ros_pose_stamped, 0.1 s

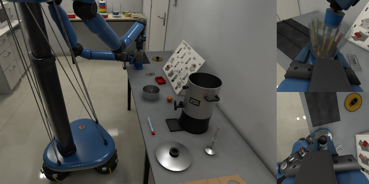R 644 27 960, 18 29 -94, 84 -55 0, 27. L 647 33 829, 92 -5 -39, -5 -100 0, 78. Base. Camera -358 -1117 1520, 55 62 -56, 76 -65 3
right_pose: {position: {x: 0.6436, y: 0.0270, z: 0.9602}, orientation: {x: -0.867, y: -0.468, z: -0.151, w: 0.083}}
right_gripper: {position: 0.0274}
left_pose: {position: {x: 0.6467, y: 0.0333, z: 0.8294}, orientation: {x: 0.835, y: -0.022, z: 0.550, w: 0.015}}
left_gripper: {position: 0.0782}
base: {forward: 0.0000, left: 0.0000, turn_left: 0.000}

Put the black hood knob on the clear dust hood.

right_pose: {position: {x: 0.6441, y: 0.0278, z: 0.9598}, orientation: {x: -0.867, y: -0.468, z: -0.151, w: 0.083}}
right_gripper: {position: 0.0404}
left_pose: {position: {x: 0.6469, y: 0.0334, z: 0.8291}, orientation: {x: 0.835, y: -0.022, z: 0.550, w: 0.016}}
left_gripper: {position: 0.0684}
base: {forward: -0.0001, left: -0.0002, turn_left: 0.000}
